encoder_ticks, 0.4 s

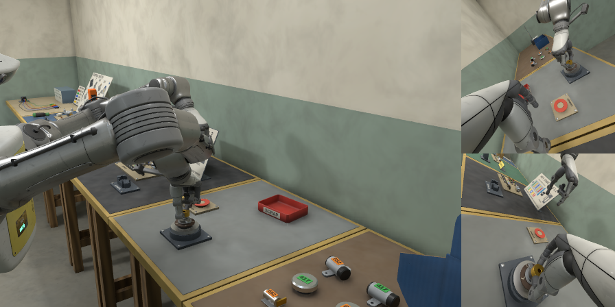R joints 109 48 -103 108 -84 31 -158, 518 41 67, 0 0 -100, 48 88 0, 11, tips 17 32 122, 18 70 124, 7 48 68, -11 46 60. L joints 53 80 -28 113 108 -73 -14, 586 322 159, 1 -2 -100, -50 87 -2, 44, tips 12 -9 134, 16 -93 135, 7 -47 80, -10 -43 71. Torso joints 565. Base. Camera 421 -1002 556, 20 93 -29, 98 -22 -1
3292,2589,881,3271,1090,2396,245,11,17,32,122,18,70,124,7,48,68,-11,46,60,2655,2962,1733,3331,3282,1214,1888,44,12,-9,134,16,-93,135,7,-47,80,-10,-43,71,565,0,0,2048

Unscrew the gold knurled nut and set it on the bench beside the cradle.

3289,2593,885,3272,1093,2395,239,0,17,43,119,20,58,119,7,48,68,-11,46,60,2655,2962,1732,3330,3282,1214,1889,44,12,-9,134,16,-92,135,7,-47,81,-10,-43,71,565,0,0,2048
